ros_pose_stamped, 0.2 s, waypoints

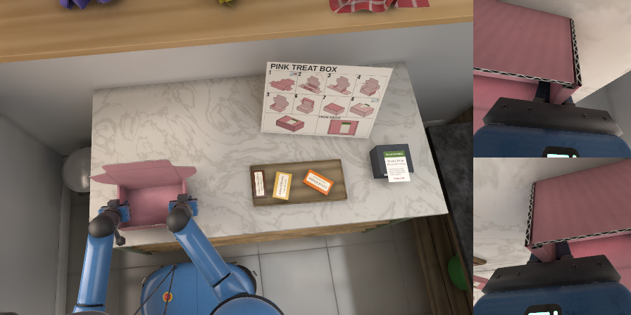R 439 -33 21, 45 2 -89, -4 100 0, 17. L 434 197 23, 47 2 -88, -4 100 0, 13. Base. Camera 178 -208 1292, 31 -1 -95, -5 -100 0
right_pose: {position: {x: 0.4388, y: -0.0330, z: 0.0213}, orientation: {x: -0.020, y: 0.973, z: 0.006, w: 0.232}}
right_gripper: {position: 0.0173}
left_pose: {position: {x: 0.4336, y: 0.1968, z: 0.0225}, orientation: {x: -0.020, y: 0.970, z: 0.006, w: 0.240}}
left_gripper: {position: 0.0131}
base: {forward: 0.0000, left: 0.0000, turn_left: 0.000}

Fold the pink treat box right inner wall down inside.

right_pose: {position: {x: 0.4509, y: -0.0487, z: 0.0239}, orientation: {x: -0.020, y: 0.970, z: 0.006, w: 0.241}}
left_pose: {position: {x: 0.4417, y: 0.1804, z: 0.0242}, orientation: {x: -0.020, y: 0.969, z: 0.005, w: 0.245}}
left_gripper: {position: 0.0001}
base: {forward: 0.0001, left: 0.0000, turn_left: 0.000}
